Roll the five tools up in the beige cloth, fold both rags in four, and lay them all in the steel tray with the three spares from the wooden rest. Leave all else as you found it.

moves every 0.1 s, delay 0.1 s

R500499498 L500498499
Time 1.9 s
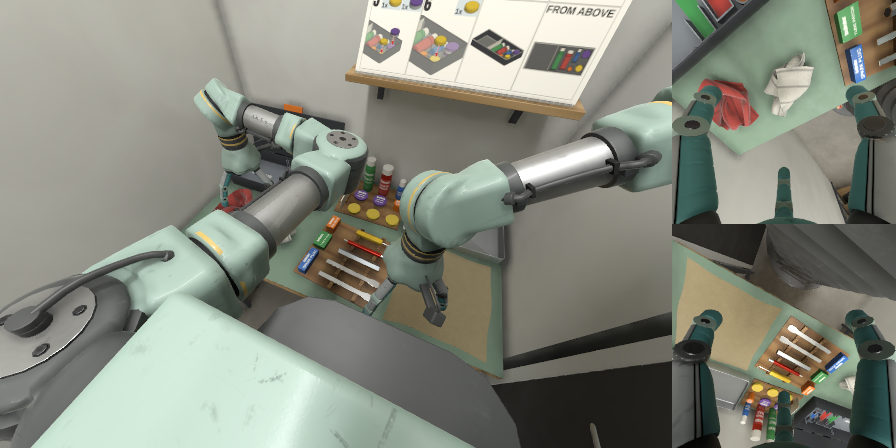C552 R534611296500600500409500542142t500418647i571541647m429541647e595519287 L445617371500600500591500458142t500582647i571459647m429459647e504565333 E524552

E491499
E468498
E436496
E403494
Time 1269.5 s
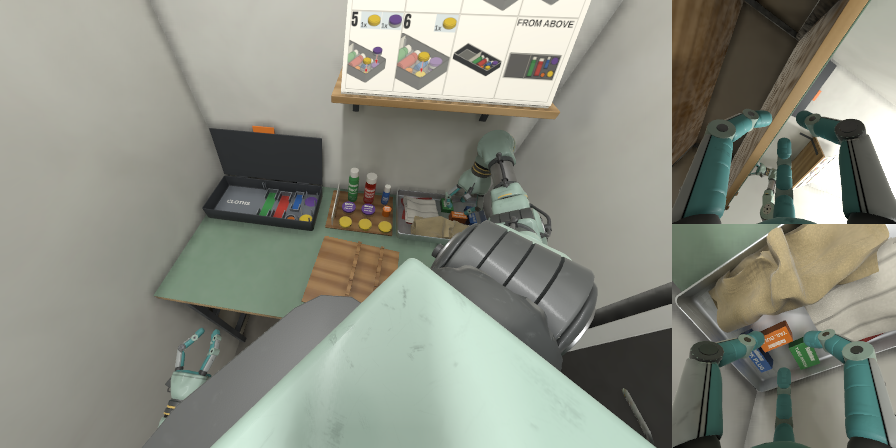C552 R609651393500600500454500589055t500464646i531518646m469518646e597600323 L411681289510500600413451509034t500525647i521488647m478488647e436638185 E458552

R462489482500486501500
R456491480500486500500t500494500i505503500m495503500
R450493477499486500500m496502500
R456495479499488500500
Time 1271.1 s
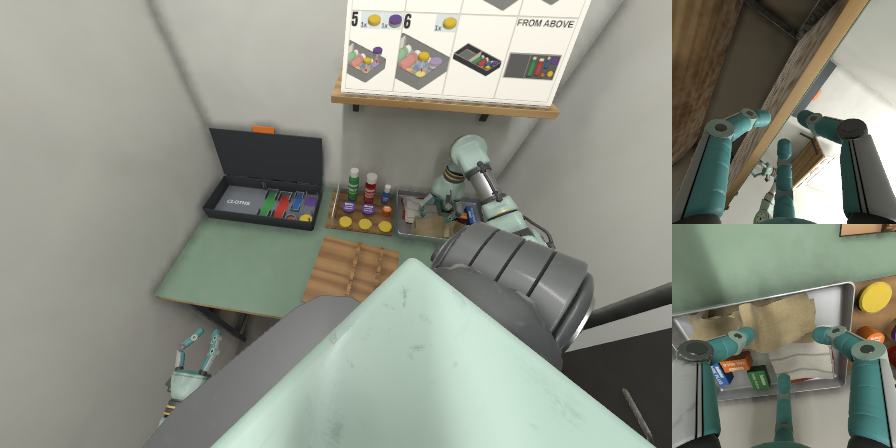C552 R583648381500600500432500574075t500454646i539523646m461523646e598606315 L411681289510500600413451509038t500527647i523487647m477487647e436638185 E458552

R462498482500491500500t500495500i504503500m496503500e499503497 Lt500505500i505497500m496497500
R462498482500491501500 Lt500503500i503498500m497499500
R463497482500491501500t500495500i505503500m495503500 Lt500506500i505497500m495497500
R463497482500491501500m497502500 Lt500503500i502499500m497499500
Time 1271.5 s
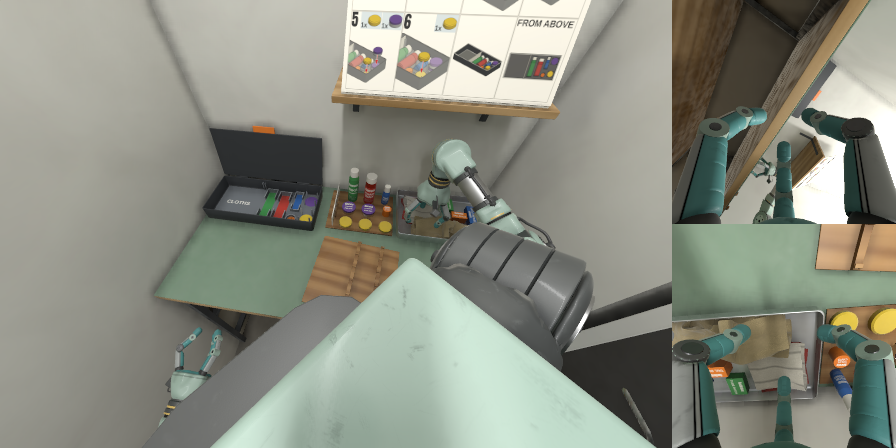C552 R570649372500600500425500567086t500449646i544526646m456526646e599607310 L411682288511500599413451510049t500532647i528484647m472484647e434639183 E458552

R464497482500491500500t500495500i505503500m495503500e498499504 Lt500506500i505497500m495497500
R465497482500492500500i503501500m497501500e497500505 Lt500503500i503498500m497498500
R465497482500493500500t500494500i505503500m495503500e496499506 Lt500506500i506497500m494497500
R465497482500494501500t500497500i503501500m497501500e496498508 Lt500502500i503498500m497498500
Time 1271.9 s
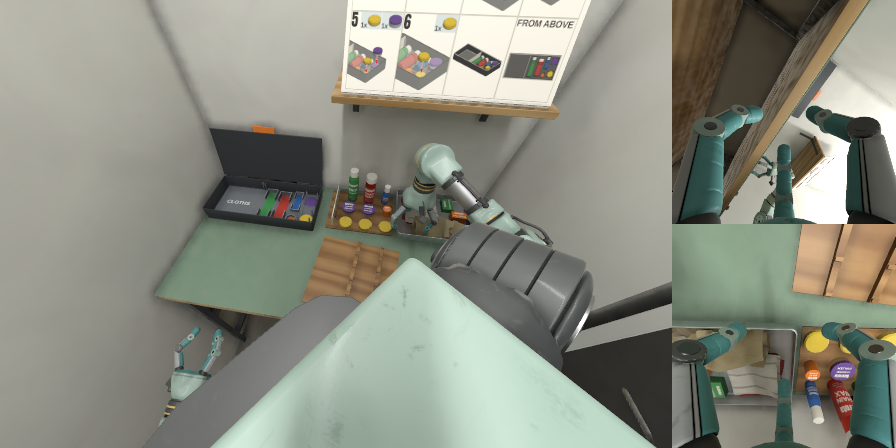C552 R560649367501600500420500560094t500444646i548528646m452528646e599607311 L411682288511500599413451510058t500537647i532482647m468482647e434639183 E458552

R466496482500494501500t500494500i505503500m494503500e496497509 Lt500506500i506497500m495497500
R467496481500493501500t500498500i502501500m497501500e495498510 Lt500503500i503498500m497498500
R467496481500493500500t500494500i506503500m494503500e494497512 Lt500506500i506497500m494497500
R467496482500493500500t500498500i502501500m499501500e493497513 Lt500503500i502499500m497498500
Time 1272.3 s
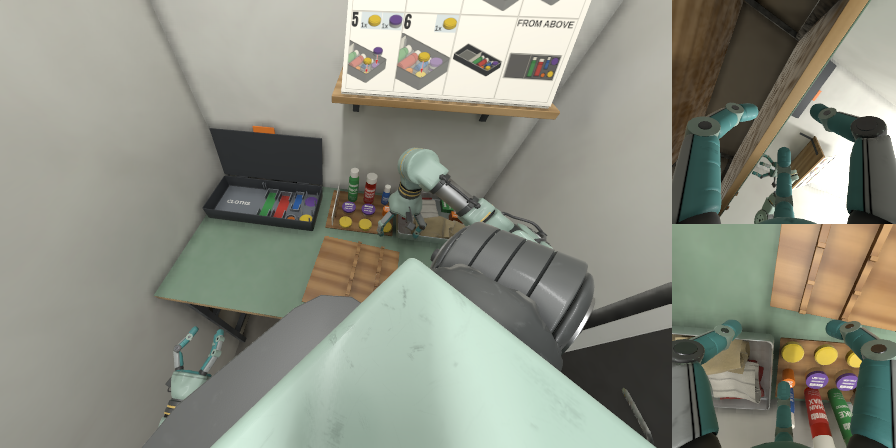C552 R549648362500600500416500554104t500439646i552530646m447530646e598606313 L411682288511500599413451510068t500542647i537479647m464479647e435639183 E458552

R468496482500493500500t500493500i506504500m494504500e492497514 Lt500506500i506497500m494497500
R468495482500494501500t500498500i502501500m499501500e491497514 Lt500503500i503498500m497498500
R469495481500494501500t500493500i506504500m494504500e490497515 Lt500507500i506496500m494497500
R471495482500494501500e489498514
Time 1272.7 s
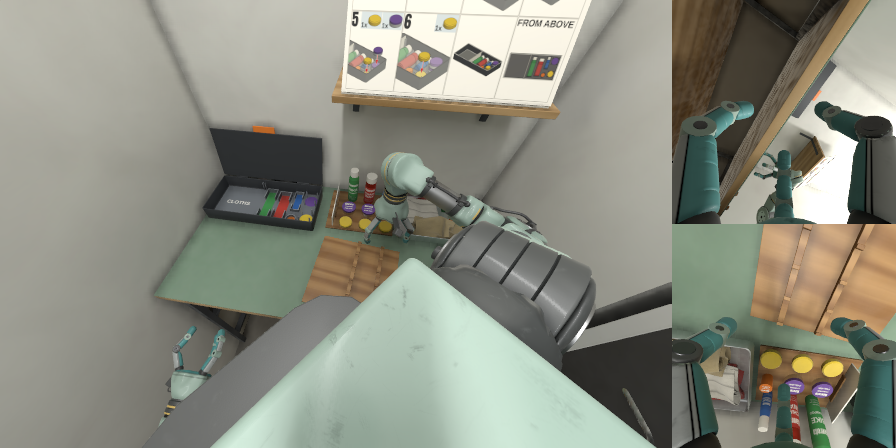C552 R537647355500600500412500547116t500434647i557533646m443533647e595604319 L411682288511500599413451510081t500548647i542476647m458476647e435639183 E458552

R480496486500495500500e491499511
R489497492m498501500
hold
hold
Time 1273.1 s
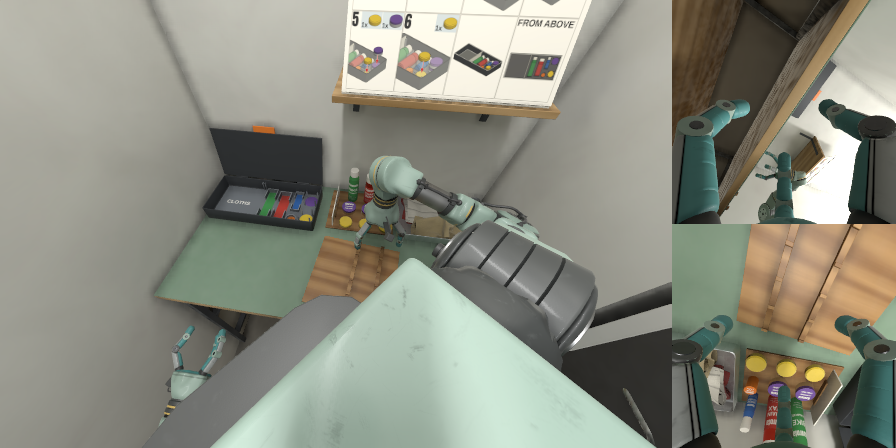C552 R532646352500600500410500543124t500429647i561535646m439535647e593604322 L411682288511500599413451510088t500552647i545474647m455475647e435639183 E458552

hold
hold
hold
hold
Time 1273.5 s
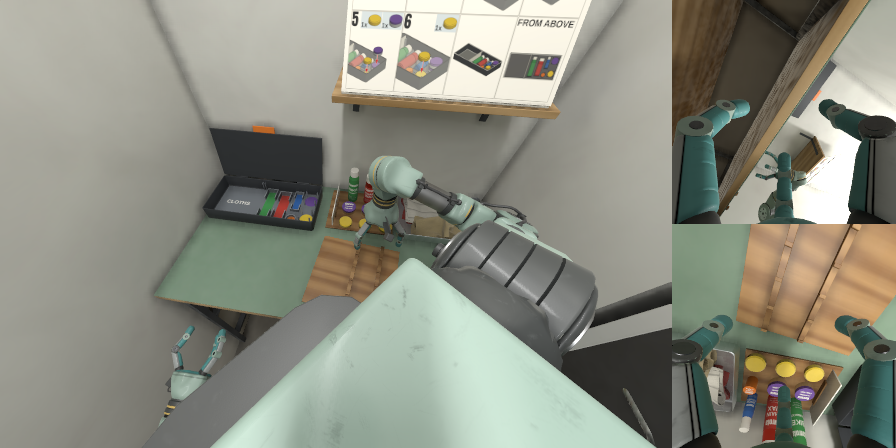C552 R532646352500600500410500543124t500429647i561535646m439535647e593604322 L411682288511500599413451510088t500552647i545474647m455475647e435639183 E458552

hold
hold
hold
hold
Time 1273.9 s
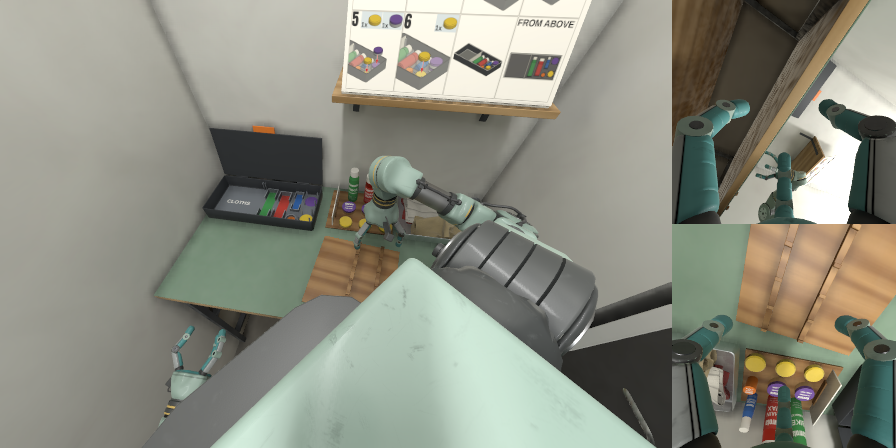C552 R532646352500600500410500543124t500429647i561535646m439535647e593604322 L411682288511500599413451510088t500552647i545474647m455475647e435639183 E458552

done
